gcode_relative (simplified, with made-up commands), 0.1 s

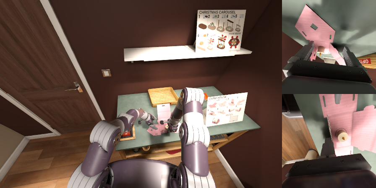R 418 -241 59, 1 0 -100, 99 14 1, 0. L 494 -126 42, 1 -65 -76, 100 2 0, 94. Base. Camera 23 2 863, 73 2 -68, 2 -100 0

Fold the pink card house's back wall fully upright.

G4 P0
